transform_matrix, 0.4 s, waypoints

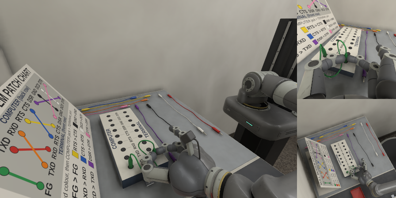R 655 188 877, 38 -86 -33, -91 -41 1, 2, tips 0 -15 159, 30 95 176, 0 10 161, -30 96 176. Base. Camera 766 480 1213, -26 -85 -46, -96 29 1
matrix: 0.145 -0.912 0.384 0.655 -0.295 -0.411 -0.863 0.188 0.944 0.011 -0.329 0.877; gripper: 0.002; thumb: 0.000 -0.015 0.159; index: 0.030 0.095 0.176; middle: 0.000 0.010 0.161; ring: -0.030 0.096 0.176
base: 0.000 0.000 0.000

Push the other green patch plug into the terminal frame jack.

matrix: 0.154 -0.913 0.378 0.655 -0.302 -0.408 -0.862 0.189 0.941 0.018 -0.338 0.875; gripper: 0.016; thumb: 0.000 -0.022 0.157; index: 0.030 0.122 0.160; middle: 0.000 0.020 0.160; ring: -0.030 0.122 0.159
